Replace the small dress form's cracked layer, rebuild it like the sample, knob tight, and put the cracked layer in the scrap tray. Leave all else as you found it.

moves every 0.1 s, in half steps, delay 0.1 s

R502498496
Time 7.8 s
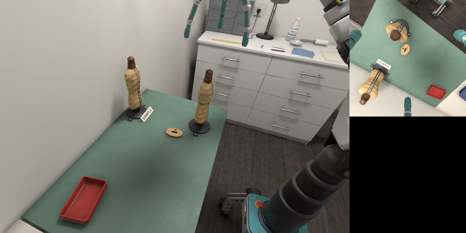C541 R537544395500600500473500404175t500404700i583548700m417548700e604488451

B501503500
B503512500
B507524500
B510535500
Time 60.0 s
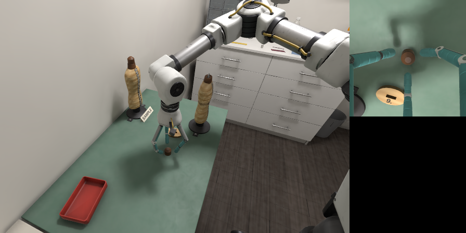C541 R503642365500600500407500536051t500468700i527516700m472516700e569533415

R529382531t500485500i514508500m487508500
R539376543t500488500i512507500m488507500e579458530
R545378551i507504500
R551382557t500497500
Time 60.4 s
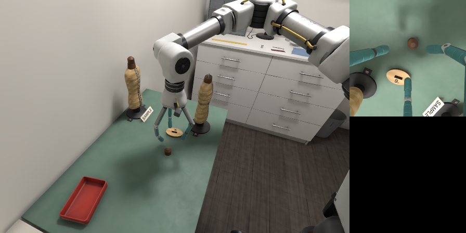C541 R508623371499600500407499536082t500453700i541524700m459524700e581526419

R555386561
R559388563
R559390565
R561392567e590498518
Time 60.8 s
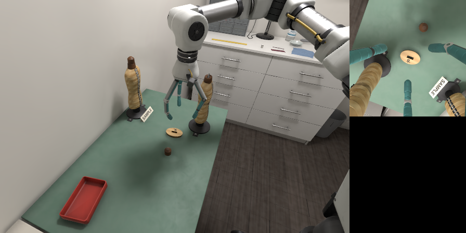C541 R517604381499600500407499536085t500451700i542524700m457525700e597524424

R563396571e588504516
R565398573e582506512
R567404577
R569414577
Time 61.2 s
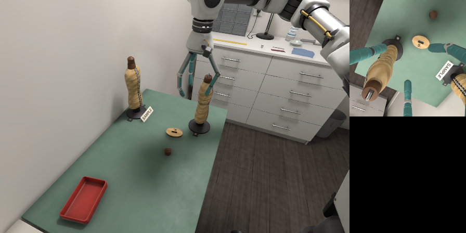C541 R527587393499600500407500536085t500451700i542524700m457525700e611524426

R565448571
R557490561
R537540541
R520578520
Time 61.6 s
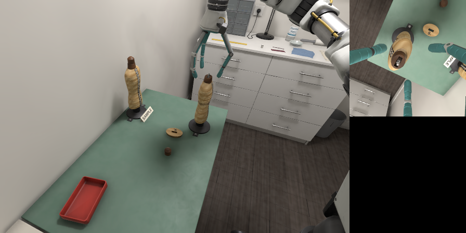C541 R537580405499600500407500536085t500451700i542524700m457525700e621530427

R508602506
R502608498
R502600498
R502586496
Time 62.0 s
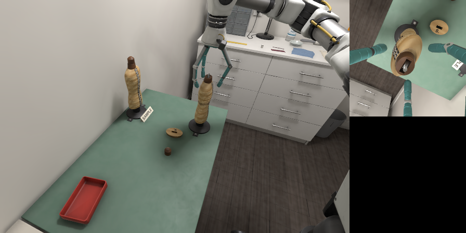C541 R538596407500600500407500536085t500451700i542524700m457525700e623536428

R502566496
R502550496e508508498
R500530496
hold
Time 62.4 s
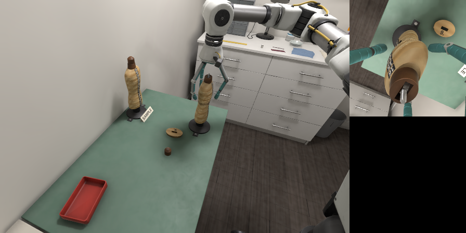C541 R538608407500600500407500536085t500451700i542524700m457525700e624537428

hold
R502498498t500503500i498499500m502499500
Rt500505500i496498500m504497500
hold
